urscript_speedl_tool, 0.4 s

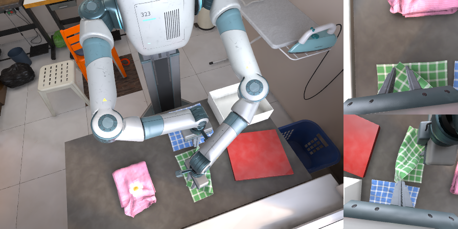R 56 943 416, 0 100 0, -94 0 -34, 2. L 29 1033 249, -12 99 -6, -44 0 90, 34. Base. Camera 1048, -6 85 53, 100 7 0

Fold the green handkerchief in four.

speedl(in_tool([0.000, 0.000, 0.000, 0.00, 0.00, 0.00]), a=5) # right
rq_move(254) # right
speedl(in_tool([0.001, -0.001, 0.001, 0.01, 0.02, 0.00]), a=5) # left
rq_move(199) # left
set_base([0.000, 0.000, 0.000])
